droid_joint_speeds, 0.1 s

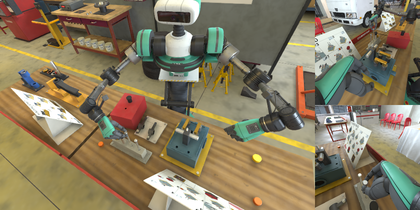R joints 54 48 -33 78 98 -73 -1, 565 -225 1001, -26 55 -80, 90 43 0, 4, tips 15 33 124, 16 60 125, 7 44 67, -10 40 59, -21 40 53. L joints 66 46 -36 65 106 -103 -30, 505 273 1041, -47 -27 -84, -51 86 1, 12, tips 15 -28 124, 15 -66 126, 6 -43 74, -10 -40 66, -22 -39 60. Torso joints 276. Base. Camera 938 73 1647, -66 -19 -73, -17 98 -10

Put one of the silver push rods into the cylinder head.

[0.16, 0.02, 0.03, 0.09, -0.01, -0.14, 0.19, 1.00, 0.000, 0.000, 0.000, 0.000, 0.000, 0.000, 0.000, 0.000, 0.000, 0.000, 0.000, 0.000, 0.000, 0.000, 0.000, 0.00, 0.00, 0.00, 0.01, 0.00, 0.00, 0.00, 0.88, 0.000, 0.000, 0.000, 0.000, 0.000, 0.000, 0.000, 0.000, 0.000, 0.000, 0.000, 0.000, 0.000, 0.000, 0.000, 0.000, 0.000, 0.000, 0.00]
